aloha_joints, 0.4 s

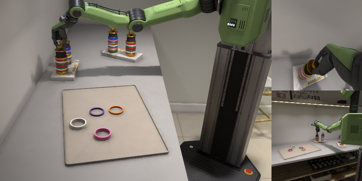R joints 50 51 51 -89 55, 494 -694 961, 0 0 -100, -3 -100 0, 12, tips 12 28 125, 19 65 125, 7 44 69, -10 42 62. Torso joints 657. Base. Camera 1400 349 1450, -74 -49 -47, -57 82 5
[0.876, 0.881, 0.883, -1.553, 0.958, 0.13, 0.012, 0.028, 0.125, 0.019, 0.065, 0.125, 0.007, 0.044, 0.069, -0.010, 0.042, 0.062, 0.657, 0.000, 0.000, 0.000]

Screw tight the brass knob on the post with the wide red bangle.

[0.876, 0.881, 0.882, -1.553, 0.959, 0.17, 0.017, 0.024, 0.124, 0.014, 0.070, 0.125, 0.007, 0.044, 0.068, -0.010, 0.042, 0.061, 0.657, 0.000, 0.000, 0.000]
